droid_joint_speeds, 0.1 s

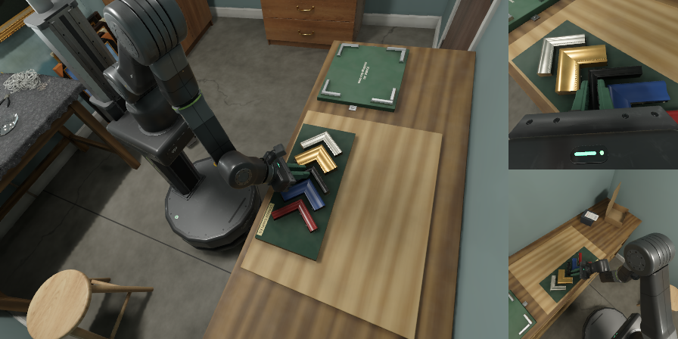R joints 11 59 104 -78 -46 -159, 613 40 894, 47 63 -63, 80 -60 0, 15. Torso joints 533. Base. Camera 834 -325 1599, -42 36 -83, 83 53 -19

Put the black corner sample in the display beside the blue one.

[-0.02, 0.03, -0.03, 0.02, 0.00, -0.01, 1.00, 0.000, 0.000, 0.000, 0.00]
